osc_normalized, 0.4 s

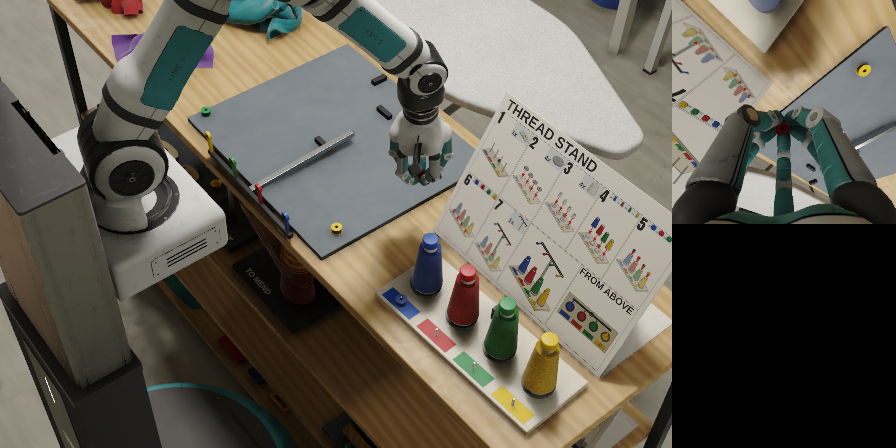R 548 -134 986, 8 2 -100, 16 99 3, 14, tips 0 -16 146, 14 -4 146, 10 10 145, -10 13 146, -16 -5 146. Base. Camera -344 -1069 2259, 41 54 -74, 80 -60 0

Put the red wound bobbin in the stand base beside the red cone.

[-0.321, -0.492, 0.113, -0.001, -0.025, -0.096, 0.99, 0.000, 0.000, 0.000, 0.000, 0.000, 0.000, 0.000, 0.000, 0.000, 0.000, 0.000, 0.000, 0.000, 0.000, 0.000, 0.000, 0.000, 0.000]
